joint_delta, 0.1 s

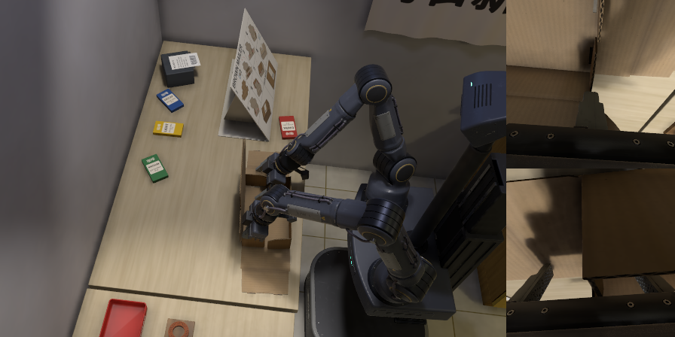R joints -23 28 -19 121 -79 12 77, 497 -177 18, 53 1 -85, -2 100 0, 110. L joints -32 35 -11 93 -27 45 39, 532 63 86, 32 0 -95, -1 100 0, 0. Torso joints 383. Base. Camera 558 813 1485, -2 -58 -81, -100 -4 6

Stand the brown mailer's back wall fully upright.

R497509496500495500508460 L466479474562464450549500 T498
